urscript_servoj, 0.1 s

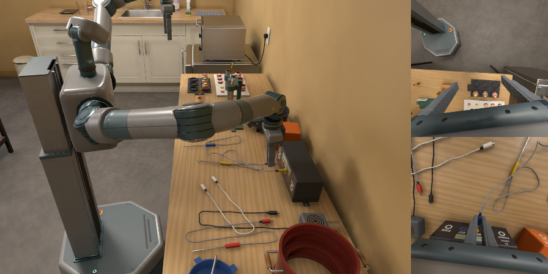R joints 117 43 -123 82 108 -75 43, 702 -367 87, 10 0 -100, 20 98 2, 11. L joints -3 124 18 86 124 -103 7, 444 573 342, 0 0 -100, 0 100 0, 128. Torso joints 603. Base. Camera 230 -1222 814, 20 81 -55, 97 -23 1
servoj([2.0439, 0.7572, -2.1446, 1.4326, 1.8880, -1.3138, 0.7580]) # right
rq_move(233) # right
servoj([-0.0603, 2.1688, 0.3177, 1.5091, 2.1715, -1.8060, 0.1291]) # left
rq_move(0) # left
set_torso([0.603])
set_base([0.000, 0.000, 0.0000])

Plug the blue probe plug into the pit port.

servoj([2.0003, 0.7866, -2.1598, 1.3572, 1.8674, -1.2969, 0.6639]) # right
rq_move(255) # right
set_base([0.000, 0.000, 0.0001])
